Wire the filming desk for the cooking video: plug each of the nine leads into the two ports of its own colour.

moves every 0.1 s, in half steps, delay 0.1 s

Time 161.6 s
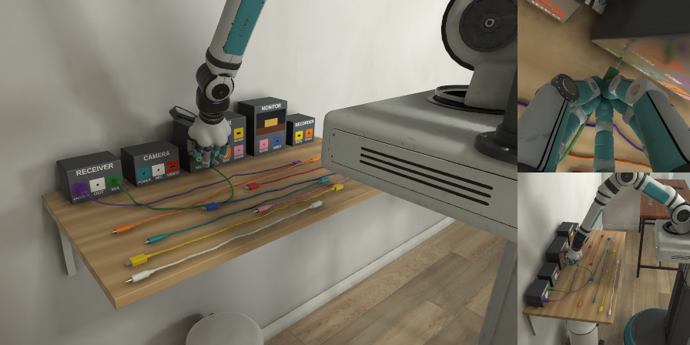C522 R466587497485589543595501533008t500487648i509497646m508511648r494509647l490496647e522447434

Rr496478489
R500498500
R497498500r496477489
hold
hold
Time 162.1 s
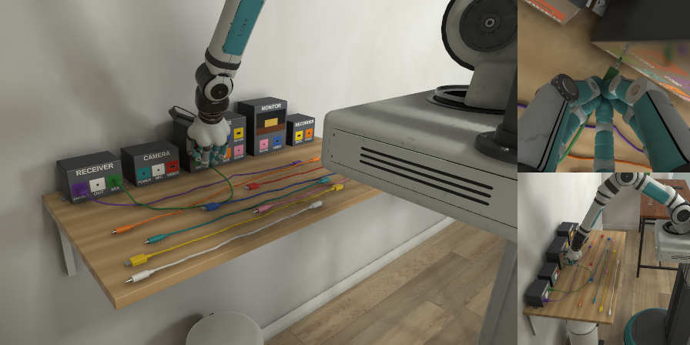C522 R466587497485589543595501533008t500487648i509497646m508511648r495509647l490496647e522448434

hold
R501498501r496477488
R498498504l518520483
R500498506r496476488
R500498506
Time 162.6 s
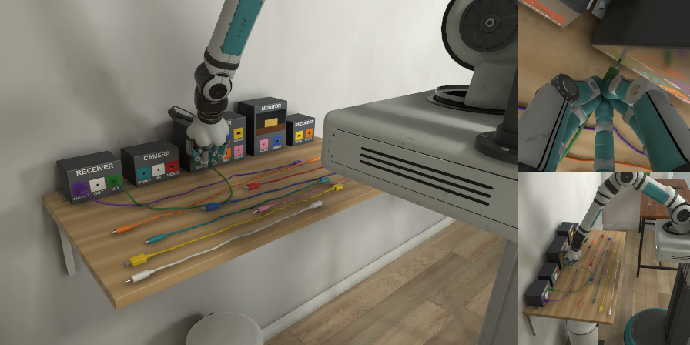C522 R465587498485589543595501533008t500487648i509497646m508511648r494509647l490496647e522448434

R498498504
R498498504
R498496504
hold
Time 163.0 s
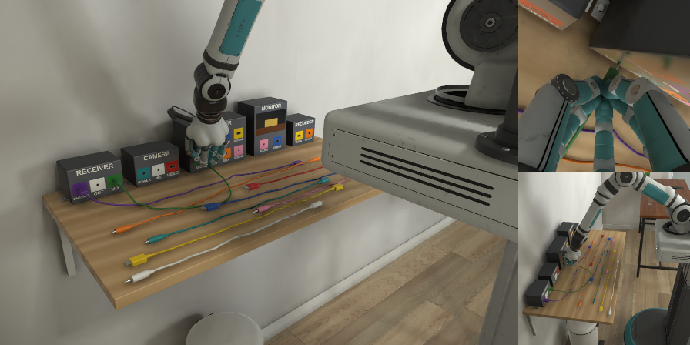C522 R465587498485589543595501533009t500487648i509497646m508511648r494509647l490496647e521449434

Rr497475487l519520482
hold
Rl519521482
hold
hold
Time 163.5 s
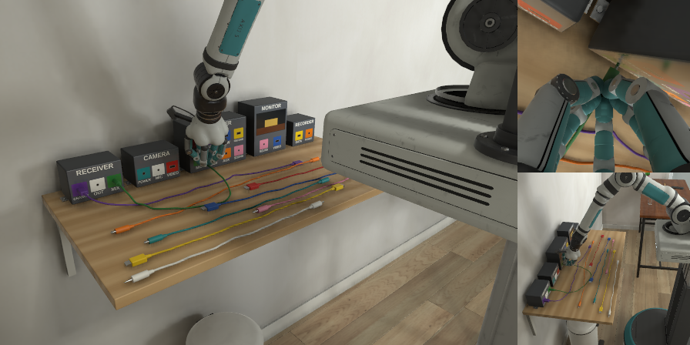C522 R465587499485589543595501533009t500487648i509497646m508511648r494509647l490496647e521449434

Rr497475486
Rl519521481
hold
Ri499500500m497497498r497479490l515517486
R501498501t500507499i496501502m495494499r499493498l505506497
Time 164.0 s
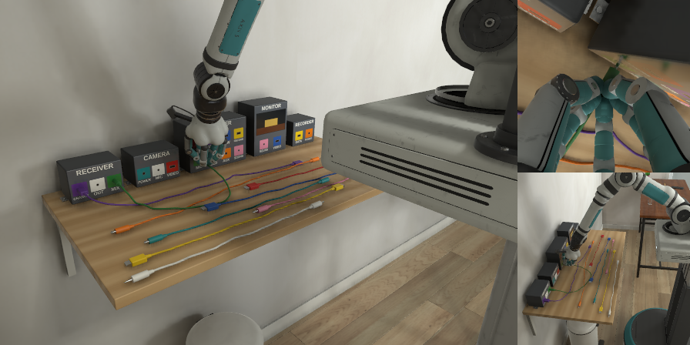C522 R464587499485589543595501533008t500487648i509497646m508511648r494509647l490496647e521449434

R498498504t500508499i494502503m494492501r500497499l502502499
R498498507t500508498i494502501m494491500r501498499l502501499
R498500507t500511498i493502499m494489497r502498498l503500498
R497500508t500512497m494489495r504495497l505501497
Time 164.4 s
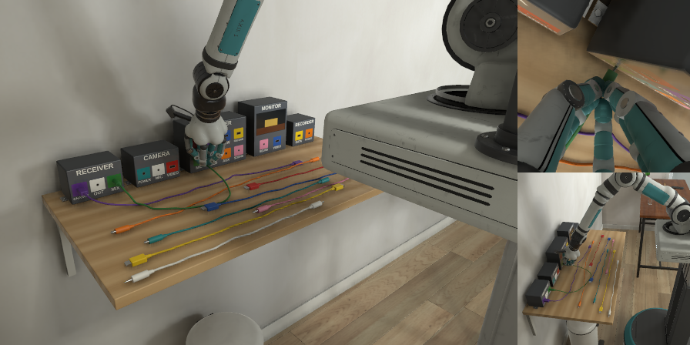C522 R464587499485589543595501533008t500489650i506499650m506511652r492511649l488496648e521449435

R497498508t500519488i479506486m485476483r514481486l521507486
R497498508t500532474i461511465m474460462r524467467l538512468
R497498508t500532472i460511461m473458458r525465463l539513464
R497500508t500525481i470509474m478464470r520471473l532511475
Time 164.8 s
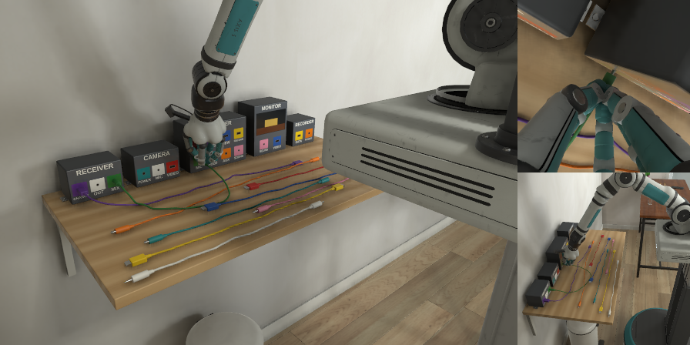C522 R463587500485589543594501533005t500493648i502502648m502510651r493511649l489496647e521450435

Rt500517487i480506484m483471479r515477481l523509483
Rt500510493i490503493m488479488r509484489l515506491
Rt500503497i499501499m494488494r503492495l506503497
Ri499502499m493488494l506503497
